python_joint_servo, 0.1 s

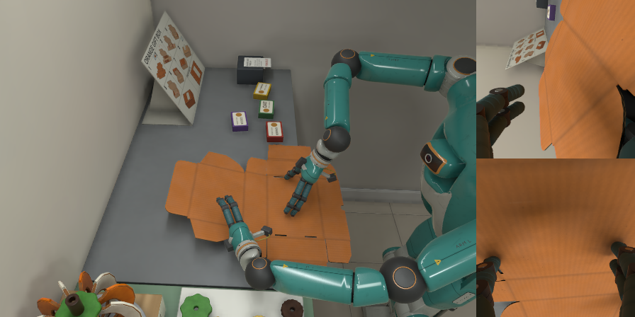R joints 95 41 -85 106 56 -73 2, 523 -32 21, 47 5 -88, -1 100 5, 126, tips 0 -76 145, 12 74 147, -12 75 147. L joints 70 36 -44 40 -36 52 88, 708 101 68, 41 -89 -20, -9 18 -98, 76, tips 0 48 145, 12 -45 147, -12 -46 147. Torso joints 461. Base. Camera 639 808 920, 4 -74 -67, -100 -5 0
right.servo_j([1.655, 0.722, -1.482, 1.845, 0.971, -1.281, 0.040])
right.gripper.move(0.126)
right.move_thumb(0.000, -0.076, 0.145)
right.move_index(0.012, 0.074, 0.147)
right.move_middle(-0.012, 0.075, 0.147)
left.servo_j([1.215, 0.631, -0.772, 0.706, -0.622, 0.909, 1.531])
left.gripper.move(0.076)
left.move_thumb(0.000, 0.048, 0.145)
left.move_index(0.012, -0.045, 0.147)
left.move_middle(-0.012, -0.046, 0.147)
torso.move(0.461)
base.move(0.000, 0.000, 0.000)

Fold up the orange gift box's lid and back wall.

right.servo_j([1.640, 0.721, -1.490, 1.840, 0.960, -1.269, 0.041])
right.move_thumb(0.000, -0.075, 0.146)
right.move_middle(-0.012, 0.074, 0.147)
left.servo_j([1.219, 0.630, -0.772, 0.702, -0.622, 0.911, 1.533])
left.gripper.move(0.075)
left.move_thumb(0.000, 0.047, 0.145)
